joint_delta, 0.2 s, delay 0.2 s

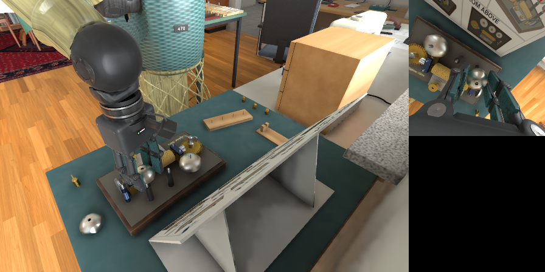R joints 134 39 27 101 -58 -57 4, 753 -334 127, 0 1 -100, 49 -87 -1, 41. Torso joints 576. Base. Camera 1069 -359 470, -67 35 -65, 47 88 -1

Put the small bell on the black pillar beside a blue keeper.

R492496495499494510501494 B500500500
